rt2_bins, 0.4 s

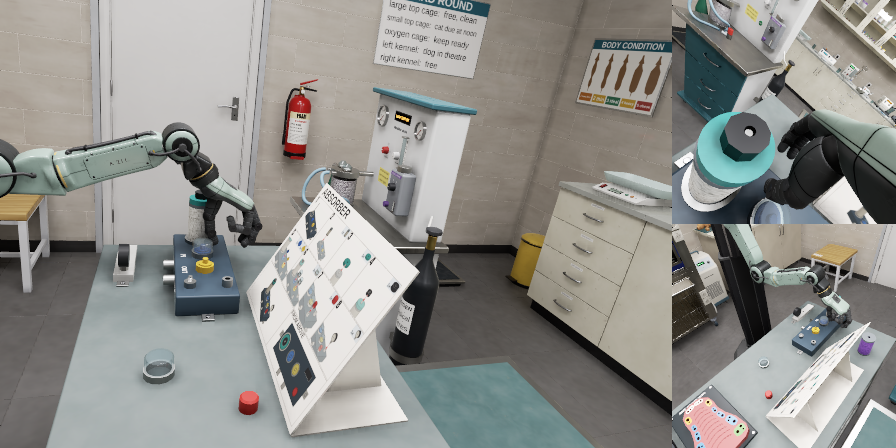R 549 420 79, 0 0 -100, 72 69 0, 48, tips 25 25 148, 31 92 150, 8 92 150, -13 48 79. Base. Camera 1038 -528 524, -23 92 -33, 95 29 15

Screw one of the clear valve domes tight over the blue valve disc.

0 135 104 128 128 128 128 139 125 125 128 128 128 128 128 128 128 128 128 128 128 128 128
